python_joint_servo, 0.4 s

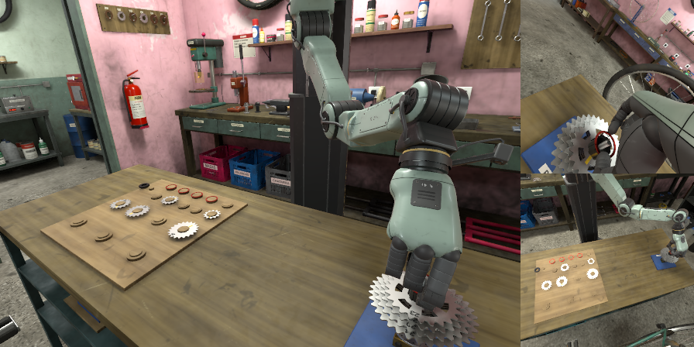R joints -28 47 63 -18 -81 28, 775 308 138, -6 -4 -100, 100 -5 -5, 20, tips 23 29 129, 23 83 130, 8 53 81, -14 50 72. Torso joints 645. Base. Camera 1150 226 450, -86 -36 -37, -36 93 -5
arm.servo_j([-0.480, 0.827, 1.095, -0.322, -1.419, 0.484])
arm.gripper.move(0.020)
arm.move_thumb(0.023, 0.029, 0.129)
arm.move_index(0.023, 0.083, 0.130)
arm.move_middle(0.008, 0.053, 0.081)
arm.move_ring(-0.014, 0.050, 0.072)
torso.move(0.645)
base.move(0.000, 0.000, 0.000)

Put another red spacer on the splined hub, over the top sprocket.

arm.servo_j([-0.483, 0.829, 1.079, -0.324, -1.418, 0.486])
arm.gripper.move(0.005)
arm.move_thumb(0.023, 0.031, 0.128)
arm.move_index(0.024, 0.079, 0.129)
arm.move_middle(0.008, 0.053, 0.082)
